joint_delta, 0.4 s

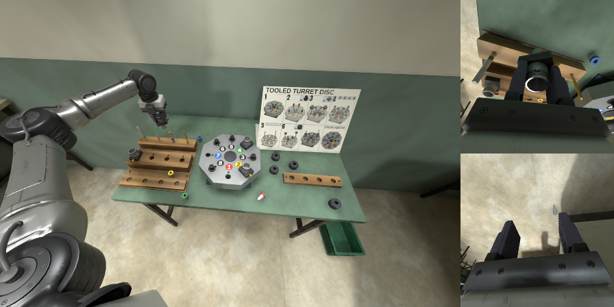R joints 108 89 -90 132 102 -103 6, 322 -411 263, 0 0 -100, 62 -79 0, 61. L joints 79 83 -82 77 89 -87 37, 438 666 149, 1 0 -100, 68 -73 0, 32. Torso joints 294. Base. Head 40 54. Camera 216 47 628, 46 38 -80, 64 -77 0

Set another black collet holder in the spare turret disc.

L540506554647502405358468 B500500500 E500500
